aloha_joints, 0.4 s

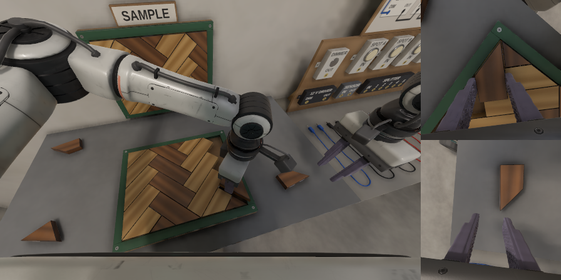R joints 85 80 -84 125 -90 91 -61, 349 -345 103, 0 0 -100, 96 27 0, 40. L joints 98 0 -103 101 96 -76 -21, 330 -68 69, 0 0 -100, -87 50 0, 48. Torso joints 385. Base. Head 0 52. Camera 146 0 498, 62 0 -78, 0 -100 0
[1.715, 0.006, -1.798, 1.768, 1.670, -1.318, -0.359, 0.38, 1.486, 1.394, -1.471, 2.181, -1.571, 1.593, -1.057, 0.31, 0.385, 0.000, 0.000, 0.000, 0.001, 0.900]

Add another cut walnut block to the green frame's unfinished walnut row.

[1.700, 0.003, -1.814, 1.766, 1.653, -1.306, -0.355, 0.30, 1.486, 1.395, -1.471, 2.181, -1.571, 1.593, -1.057, 0.31, 0.385, 0.000, 0.000, 0.000, -0.001, 0.899]
